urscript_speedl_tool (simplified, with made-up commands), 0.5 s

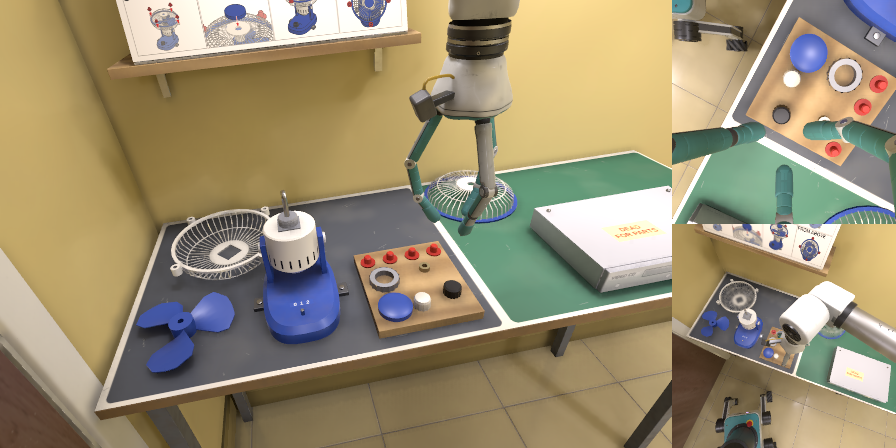R 137 292 420, 0 100 0, -17 0 99, 37, tips 0 -25 199, 22 13 200, -22 13 200. Base. Camera 454, -4 57 82, 100 8 0

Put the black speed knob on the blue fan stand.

speedl(in_tool([-0.005, 0.001, 0.095, 0.00, 0.00, 0.00]), a=5)
rq_move(200)
set_thumb([0.000, 0.000, 0.000])
set_index([0.000, 0.000, 0.000])
set_middle([0.000, 0.000, 0.000])
set_base([0.000, -0.001, 0.000])
